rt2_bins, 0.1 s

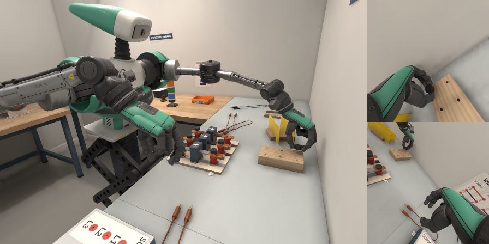R 462 -325 990, -1 0 -100, 94 35 -1, 32, tips 15 23 124, 24 71 125, 7 71 126, -10 40 66, -22 39 59. L 745 96 864, 0 0 -100, -100 1 0, 19, tips 15 -29 124, 24 -64 126, 7 -64 125, -10 -40 64, -21 -39 58. Base. Camera 701 -630 1216, -47 81 -36, 88 48 -6

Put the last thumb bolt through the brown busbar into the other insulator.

0 128 128 128 128 128 128 169 128 128 128 128 128 128 128 128 128 128 128 128 128 128 128 128 128 133 128 128 128 243 128 128 128 128 129 128 128 128 128 128 128 127 128 128 127 128 128 128
